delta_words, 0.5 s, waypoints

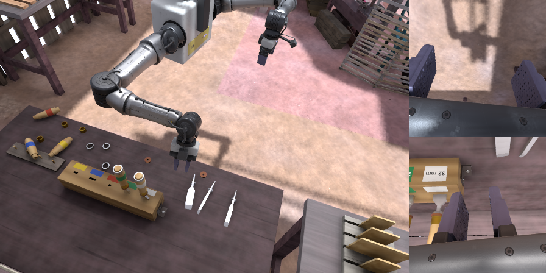R -34 822 498, -13 91 -39, 98 6 -18, 29. L 329 706 1039, 0 100 0, -50 0 -87, 94. Base. Camera 983, 5 79 61, 100 -6 0

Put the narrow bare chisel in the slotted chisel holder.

R right 122 down 113 near 8 tipnear 11 cw 16 L right 0
